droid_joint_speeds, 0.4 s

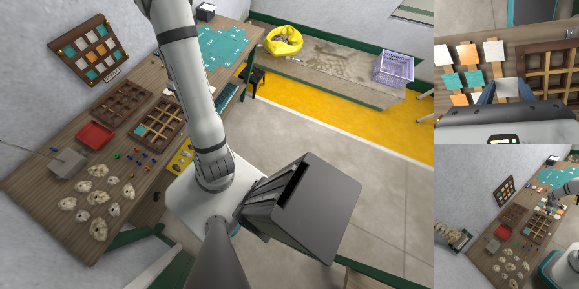R joints 28 26 119 -2 36 -34, 456 -211 888, -2 -1 -100, -14 99 0, 49. Torso joints 477. Base. Camera -39 103 1486, 26 -32 -91, -77 -63 0

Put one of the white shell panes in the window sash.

[-0.62, -0.01, -0.05, -0.14, 0.27, 0.67, 0.61, 0.000, 0.000, 0.000, 0.000]
